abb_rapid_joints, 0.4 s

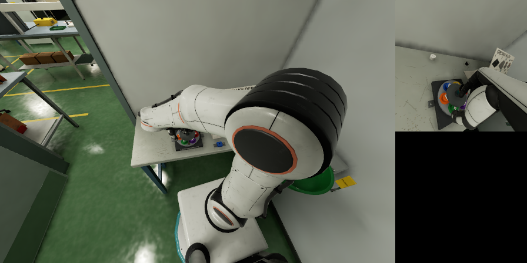R joints -32 -2 132 -64 65 94, 472 104 110, 0 -1 -100, 63 -78 0, 24, tips 21 32 177, 22 94 177, 9 61 105, -14 57 94, -31 55 84. Torso joints 518. Base. Head -16 52. Camera 12 136 717, 58 -17 -79, -28 -96 0
MoveAbsJ [-32.0,-2.0,131.8,-64.4,65.3,94.5], vmax, fine, tool0;
g_MoveTo 24.0;
Set_thumb [20.9,32.3,177.0];
Set_index [21.8,94.0,177.0];
Set_middle [8.9,61.3,104.9];
Set_ring [-13.9,57.0,94.0];
Set_little [-30.5,55.3,84.4];
Set_torso [518.1];
Set_base [0.0,0.0,0.0];
Set_head [-16.4,52.5];

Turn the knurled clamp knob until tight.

MoveAbsJ [-27.8,0.6,128.8,-64.0,62.2,91.9], vmax, fine, tool0;
g_MoveTo 26.2;
Set_thumb [21.0,32.5,177.0];
Set_index [21.4,99.6,177.7];
Set_middle [8.7,61.7,105.3];
Set_ring [-13.9,57.0,94.1];
Set_little [-30.3,55.4,84.4];
Set_base [0.1,0.1,0.0];
